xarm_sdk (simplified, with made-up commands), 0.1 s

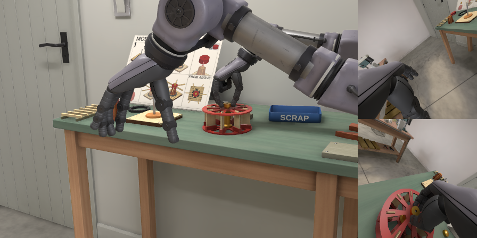R 502 -360 900, -1 0 -100, 95 30 -1, 18, tips 15 30 124, 22 64 125, 5 62 125, -12 42 56, -28 40 51. L 456 264 989, 0 0 -100, -99 15 0, 96, tips 15 12 123, 26 -106 124, 5 -106 125, -16 -106 122, -40 -102 103. Base. Camera 121 875 1190, 39 -89 -25, -92 -39 -3
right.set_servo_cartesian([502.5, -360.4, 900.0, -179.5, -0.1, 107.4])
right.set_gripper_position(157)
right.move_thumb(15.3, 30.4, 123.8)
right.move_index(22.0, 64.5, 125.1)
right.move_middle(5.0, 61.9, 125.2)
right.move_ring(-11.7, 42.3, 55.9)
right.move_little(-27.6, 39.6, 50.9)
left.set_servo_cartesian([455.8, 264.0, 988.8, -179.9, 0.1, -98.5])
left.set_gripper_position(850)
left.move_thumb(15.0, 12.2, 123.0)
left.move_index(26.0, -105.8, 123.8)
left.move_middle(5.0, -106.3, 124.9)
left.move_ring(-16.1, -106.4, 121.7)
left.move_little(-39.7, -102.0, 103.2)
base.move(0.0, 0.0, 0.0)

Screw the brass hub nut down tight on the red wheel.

right.set_servo_cartesian([501.4, -360.8, 898.0, -179.9, 0.2, 80.4])
right.set_gripper_position(28)
right.move_thumb(16.1, 40.3, 121.1)
right.move_index(22.0, 58.6, 123.6)
right.move_middle(5.0, 56.2, 123.3)
right.move_ring(-11.5, 41.5, 56.6)
right.move_little(-27.4, 39.6, 50.8)
left.set_servo_cartesian([455.7, 264.1, 988.9, -179.9, 0.2, -98.5])
left.move_thumb(15.0, 12.0, 123.1)
left.move_index(26.1, -105.9, 123.8)
base.move(0.0, -0.1, 0.0)
